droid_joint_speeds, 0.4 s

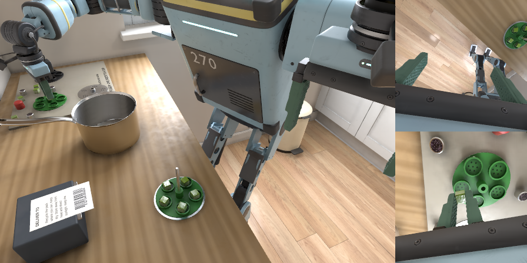R joints 109 82 -94 102 -92 83 -156, 424 -497 62, -1 0 -100, -5 -100 0, 16. L joints 23 122 19 121 127 -88 36, 343 368 303, 0 0 -100, 0 -100 0, 110. Torso joints 443. Base. Camera 626 392 506, -57 -52 -64, -67 74 -1

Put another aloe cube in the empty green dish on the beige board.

[-0.01, 0.01, 0.00, 0.00, 0.00, -0.01, -0.01, 0.86, 0.00, 0.00, 0.00, 0.00, 0.00, 0.00, 0.00, 0.00, 0.000, 0.000, 0.000, 0.000]
